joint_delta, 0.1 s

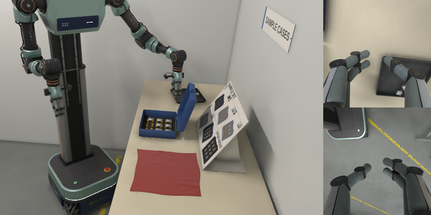R joints -9 0 120 0 -111 0, 355 -236 127, 0 0 -100, 100 1 0, 23, tips 0 -21 145, 12 20 147, -12 20 147. L joints 1 38 89 37 -90 -22, 422 457 87, 0 0 -100, -93 36 0, 28, tips 0 23 145, 12 -23 147, -12 -22 147. Torso joints 848. Base. Camera 1625 -606 845, -69 55 -47, 60 80 5

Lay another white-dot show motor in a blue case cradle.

R500500500499500500501t500500500i500500500m500500500 L474578459581553539501t500500500i500500500m500500500 B500500500
